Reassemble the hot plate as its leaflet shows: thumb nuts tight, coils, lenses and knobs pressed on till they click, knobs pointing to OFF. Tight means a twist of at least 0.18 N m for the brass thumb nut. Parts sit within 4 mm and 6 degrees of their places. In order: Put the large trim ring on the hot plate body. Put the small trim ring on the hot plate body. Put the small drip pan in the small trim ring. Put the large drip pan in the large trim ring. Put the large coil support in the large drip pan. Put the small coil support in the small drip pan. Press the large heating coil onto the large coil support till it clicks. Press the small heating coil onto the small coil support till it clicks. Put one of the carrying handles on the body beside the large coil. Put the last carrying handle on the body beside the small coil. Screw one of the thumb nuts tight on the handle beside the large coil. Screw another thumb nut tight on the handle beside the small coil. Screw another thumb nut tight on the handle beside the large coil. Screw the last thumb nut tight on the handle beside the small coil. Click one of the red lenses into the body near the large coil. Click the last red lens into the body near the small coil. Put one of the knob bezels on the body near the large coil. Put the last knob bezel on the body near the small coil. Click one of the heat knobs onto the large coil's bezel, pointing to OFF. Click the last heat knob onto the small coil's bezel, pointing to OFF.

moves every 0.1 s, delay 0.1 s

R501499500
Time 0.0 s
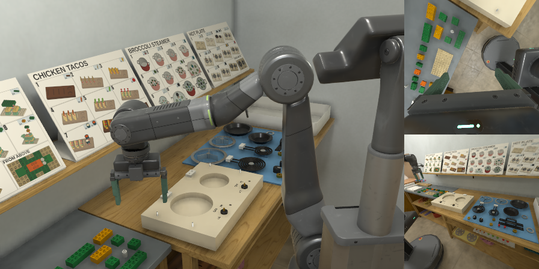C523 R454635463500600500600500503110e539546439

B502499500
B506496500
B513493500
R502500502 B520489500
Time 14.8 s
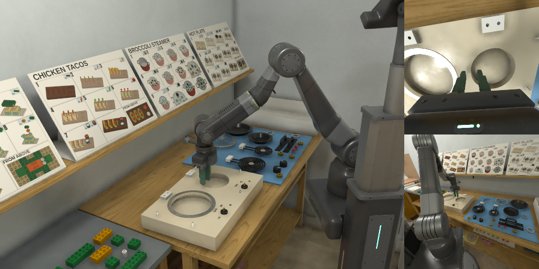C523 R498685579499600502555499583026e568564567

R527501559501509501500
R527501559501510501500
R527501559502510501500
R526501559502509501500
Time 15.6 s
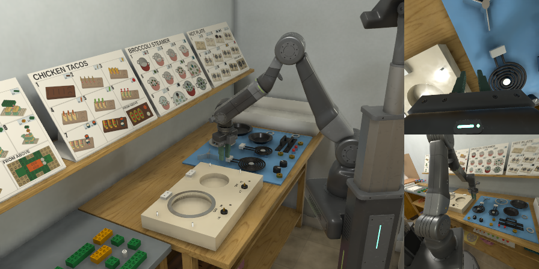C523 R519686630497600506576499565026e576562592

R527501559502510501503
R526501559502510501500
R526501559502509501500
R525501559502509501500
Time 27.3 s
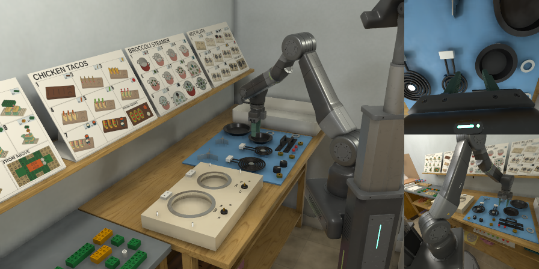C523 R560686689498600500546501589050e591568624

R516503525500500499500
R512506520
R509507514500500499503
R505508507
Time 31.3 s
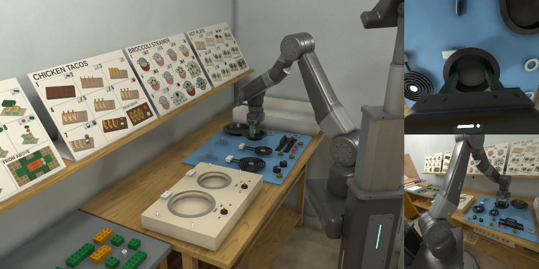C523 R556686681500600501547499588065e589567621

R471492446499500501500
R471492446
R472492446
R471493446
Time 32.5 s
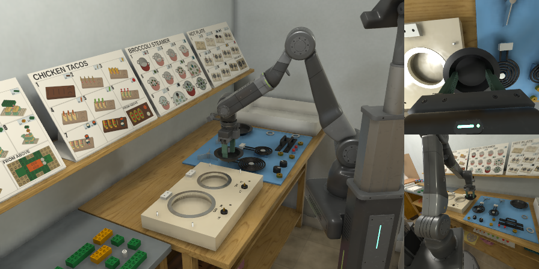C523 R520678612500600501547499588065e582557582

R475495454
R478498460
R480501465
R485505473
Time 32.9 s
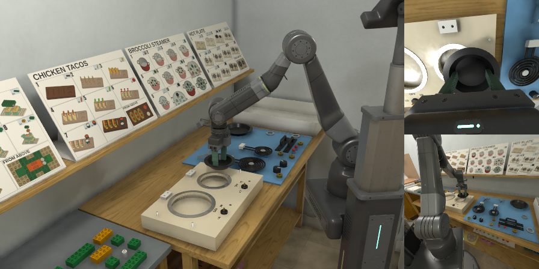C523 R509677592500600501547499588065e578558573

R489508480
R493511487
R496513492
R499512496
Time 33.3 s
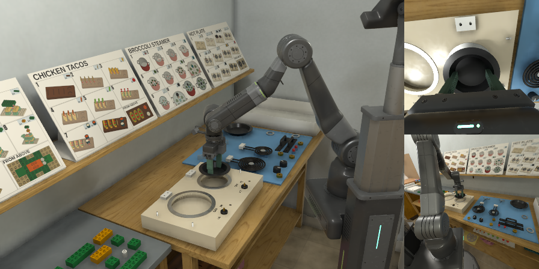C523 R505681584500600500547500588065e574560569

R500509499
R501505501
R501502501
hold
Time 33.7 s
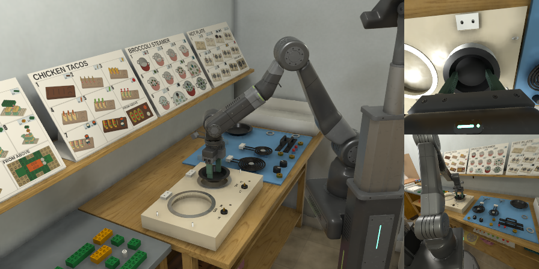C523 R505684583500600500547500588065e571562568

R501499500
hold
hold
R501499501
R501499502
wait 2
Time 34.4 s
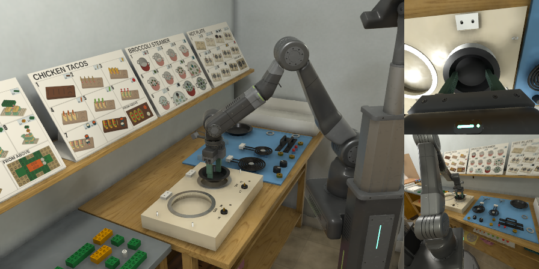C523 R505684584500600500547500588065e571562568

hold
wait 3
R501505500
R502511499
R501514500
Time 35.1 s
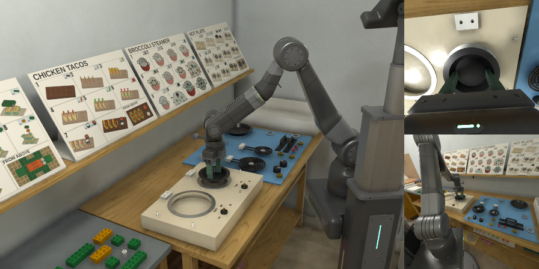C523 R505686584500600500547500588065e570563569

R501513500
R501511501
R501507500
R501503500
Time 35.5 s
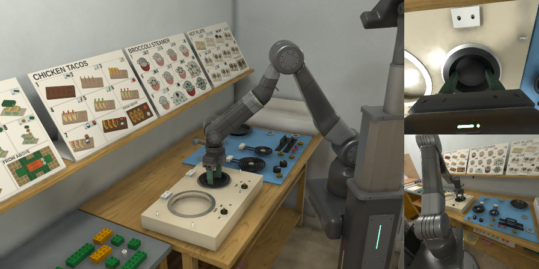C523 R505691584500600500547500588065e567565568

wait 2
R501499501500500500490
R501499501500500500490
R501500500500500500490
R501500500
R501500500500500500494
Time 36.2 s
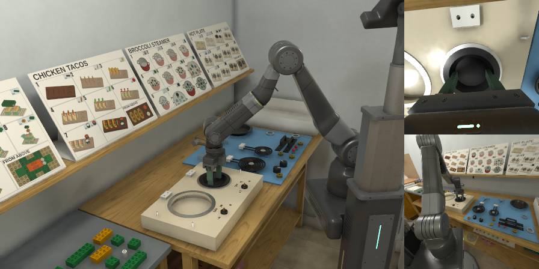C523 R505692584500600500547500588057e567565568

hold
hold
hold
hold
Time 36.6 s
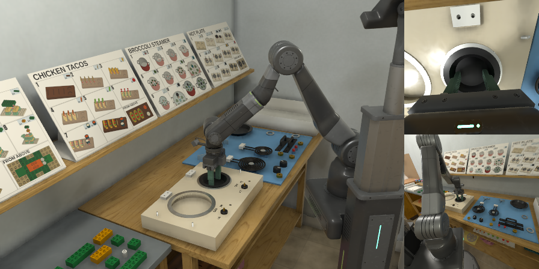C523 R505692583500600500547500588051e566566568

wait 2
R501490501
R501481502500500500503
R504477511
R507479523500500501506
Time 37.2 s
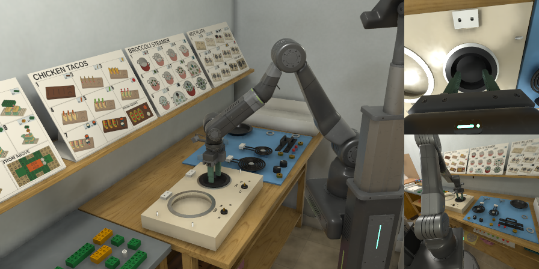C523 R505687584500600500547500588051e569564568

R511485540501500503500
R514492554503500504503
R516497560503500505500
R516500560503500504503
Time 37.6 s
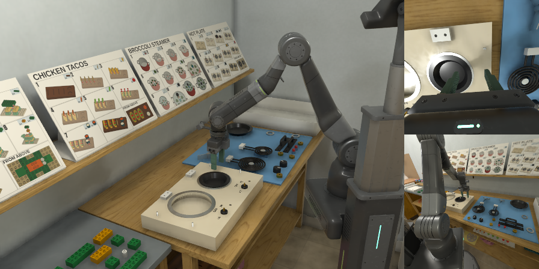C523 R510682606494600503547500588060e576560578

R516501560503500504500
R517502560503500504504
R517502561503500504500
R517501561503500504500
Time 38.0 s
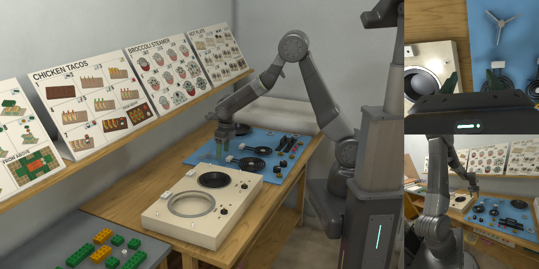C523 R516682629489599505547500588067e578560587

R516501560503500504500
R516501560503500504506
R516501560503500505500
R517500560503500505503
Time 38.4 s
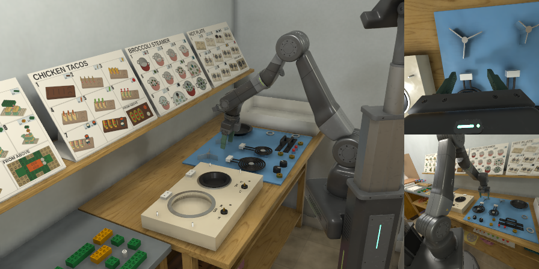C523 R522683655483598509547500588073e579562600

R517500559503500504500
R516501559503500504503
R516501559503500504500
R517500559503500504503
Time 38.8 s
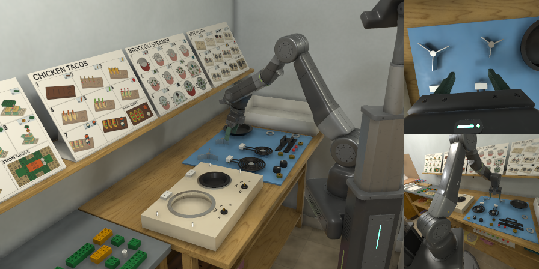C523 R529684685476596512546500589079e582568617

R516500559503500504500
R516500559503501504500
R515500555503501504500
R515499551503500504505
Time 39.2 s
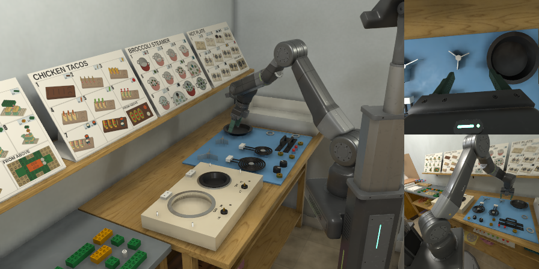C523 R534684707471594515547500588082e584574628

R513499545502500504500
R512500540502500503500
R509502534502500503500
R508503529502500503500
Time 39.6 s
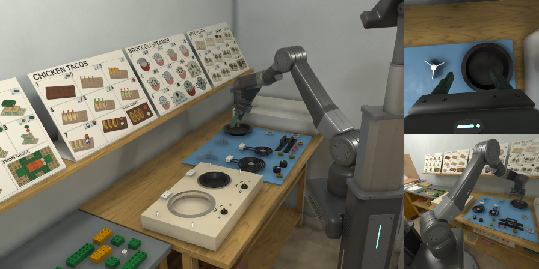C523 R539685727466592518547500588087e587583640

R506505523
R504506516501500501500
R502508508
R501508503
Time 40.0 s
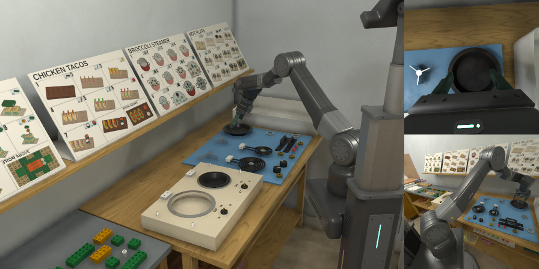C523 R540688736464591519546500589087e588589646

R500505501
R501501500
hold
hold
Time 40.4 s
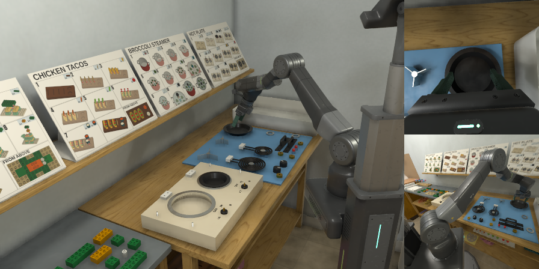C523 R540690737464591519547500589087e588591648

hold
hold
R500499498
hold
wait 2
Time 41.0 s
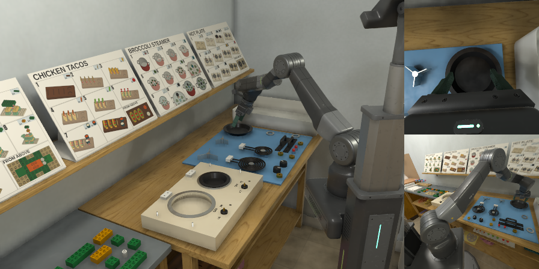C523 R540690736464591519547500589087e587591647

R501505499
R501512499
R501516500
R500515501
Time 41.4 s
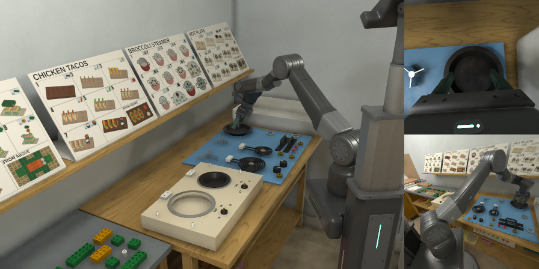C523 R540694736464591519547500589087e587593649

R500512500
R499508499500501500523
R500505499
R501504500
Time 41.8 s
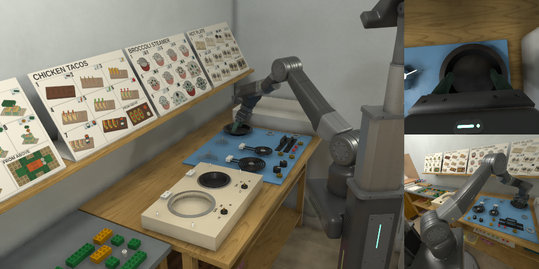C523 R539699737464591519547500588102e586596650

hold
hold
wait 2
R501492499
R500483497
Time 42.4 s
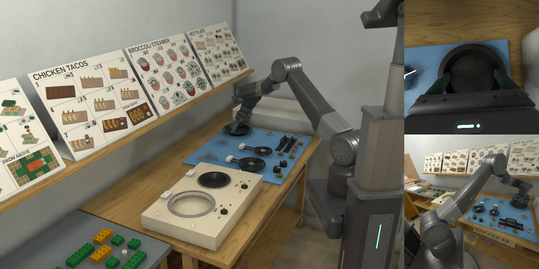C523 R539698737464591519547500588106e586596650

R498474489
R495472479
R489475463
R484480450
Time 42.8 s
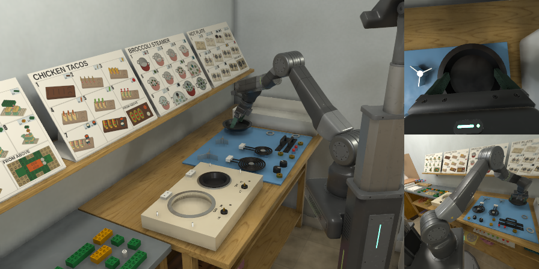C523 R538689731464591519547500588106e587589645

R482484442
R482489440
R481492439500499500500
R481492440
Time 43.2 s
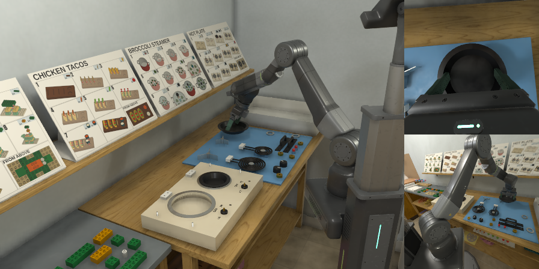C523 R530683706464591520547500588106e585575630

R481491440
R481492439
R481492439
R481492440
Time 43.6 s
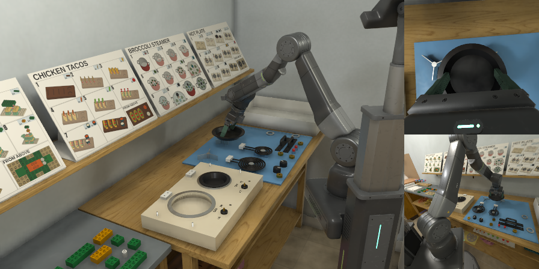C523 R522680680464591520547500588106e584566614

R481492440
R482492440
R482492440
R481492440
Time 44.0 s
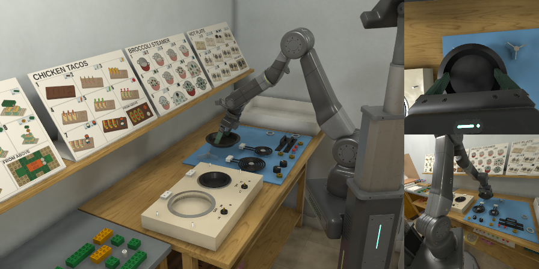C523 R514677654464591520547499588106e583559598

R481492439
R481492439
R482492440
R481493440
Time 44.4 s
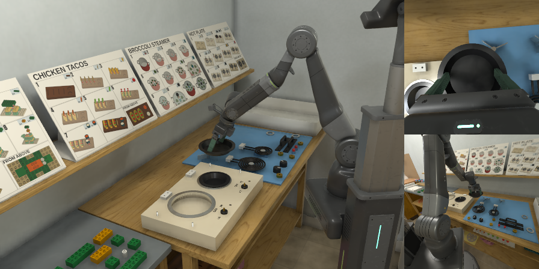C523 R506674628464591520547499588106e584556585

R481493440
R481493440
R482492441
R481492441
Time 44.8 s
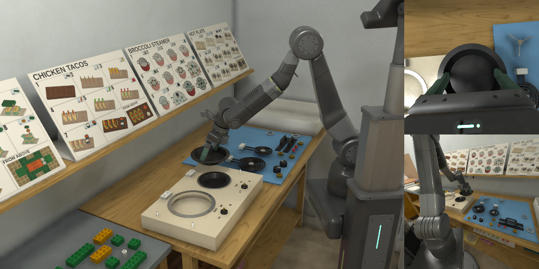C523 R497671598464591520547499588106e584555570

R481493441
R481494440
R481495440
R481498441
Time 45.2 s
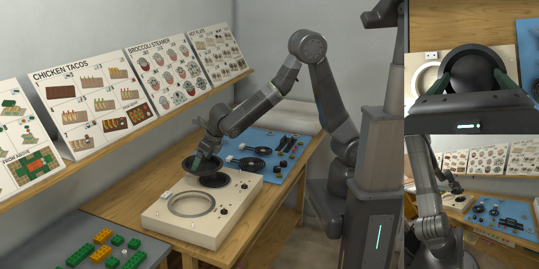C523 R490669575464591520547499588106e582556562

R483503446
R485507452
R489511463
R492513473
